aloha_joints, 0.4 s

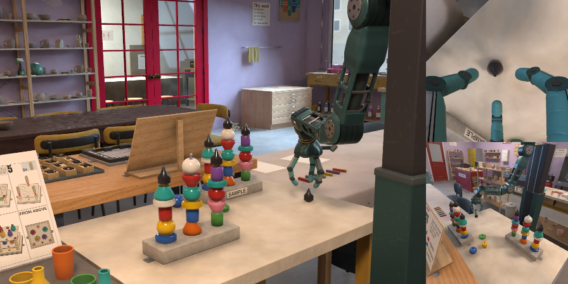R joints 11 15 81 -28 -67 -133, 498 -130 75, 0 1 -100, -59 81 1, 64, tips 0 -40 152, 35 20 153, -35 20 152. Torso joints 783. Base. Camera -886 930 549, 88 -44 -19, -45 -89 -1
[0.194, 0.255, 1.411, -0.490, -1.166, -2.317, 0.43, 0.000, -0.040, 0.152, 0.035, 0.020, 0.153, -0.035, 0.020, 0.152, 0.783, 0.000, 0.000, 0.000]

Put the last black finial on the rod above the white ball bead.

[0.204, 0.267, 1.345, -0.520, -1.125, -2.262, 0.43, 0.000, -0.040, 0.152, 0.035, 0.020, 0.153, -0.035, 0.020, 0.152, 0.783, 0.000, 0.000, 0.000]
